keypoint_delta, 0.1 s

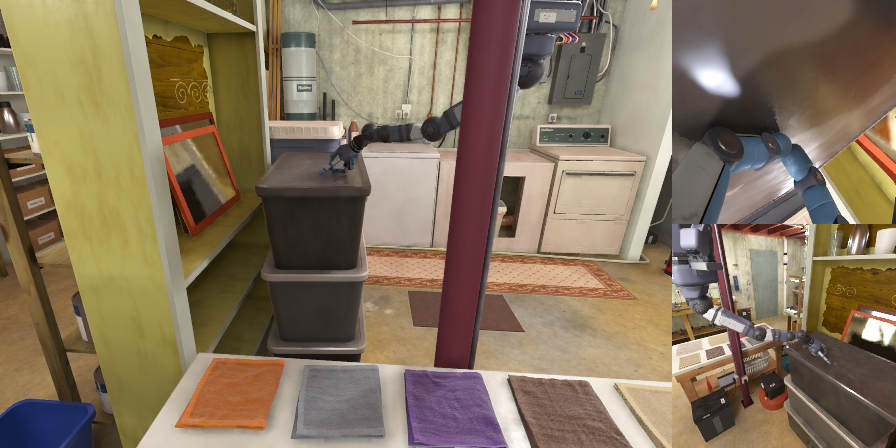R -13 355 1667, -61 69 39, -58 -72 37, 0, tips 0 -4 143, 101 0 140, -1 9 146, -100 0 140. Base. Camera 677, 0 35 94, 100 0 0

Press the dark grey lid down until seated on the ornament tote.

R505518497500500500495493503t500496501i503500498m501497499r498500499 B500500500
